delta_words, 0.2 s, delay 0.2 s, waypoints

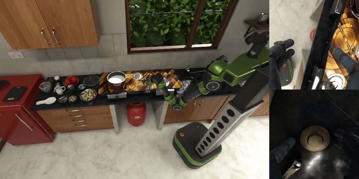R 1071 1206 1571, 1 100 -1, 72 -1 -70, 80, tips 0 -49 145, 12 48 146, -12 49 146. L 96 940 962, -31 94 13, -27 -22 94, 84, tips 0 51 146, 12 -50 147, -12 -50 147. Base. Camera 1982, -1 71 71, 100 1 0

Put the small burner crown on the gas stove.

R right 1 down 3 tipaway 0 close 40t500541491i500465495m500465495 L right 0 tipaway 0 open 1t500500500i500500500m500500500 B501500501
